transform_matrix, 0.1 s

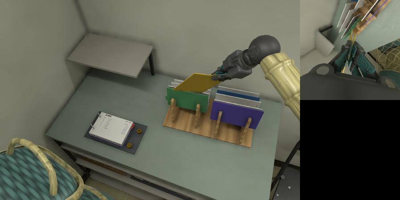R 733 -226 492, 15 50 -85, -88 -33 -35, 2. Base. Camera 91 -293 1213, 51 31 -80, 39 -92 -11
matrix: 0.455 -0.877 0.155 0.733 -0.801 -0.327 0.502 -0.226 -0.390 -0.352 -0.851 0.492; gripper: 0.002
base: 0.000 0.000 0.000

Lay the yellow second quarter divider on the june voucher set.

matrix: 0.592 -0.795 0.130 0.708 -0.649 -0.375 0.662 -0.182 -0.478 -0.476 -0.738 0.458; gripper: 0.000
